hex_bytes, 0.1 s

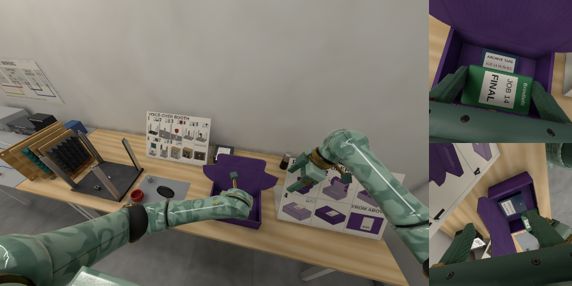R 284 461 328, -31 94 13, -39 -1 -92, 81. L 90 592 327, 12 83 55, 98 0 -21, 97. Base. Camera 732, 0 66 76, 100 0 0

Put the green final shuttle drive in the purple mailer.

80080080080080080043881C7FC89D80080080034E800800800
